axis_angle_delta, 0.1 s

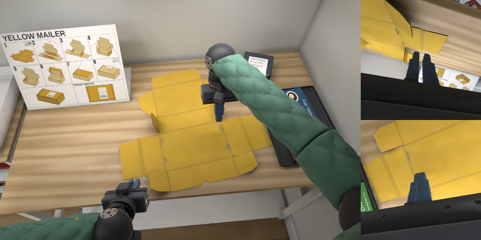R 712 -537 121, -35 5 -94, 13 99 0, 0. L 560 -229 103, 69 -18 -71, 17 98 -8, 8. Base. Camera 298 -343 832, 52 -8 -85, -22 -97 -4

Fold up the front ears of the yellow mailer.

right position: -4.3 -4.2 -0.7; rotation: -0.04 -0.95 0.30 8.0
left position: 1.2 -0.9 0.3; rotation: -0.04 1.00 0.04 11.4; gripper: 0.0
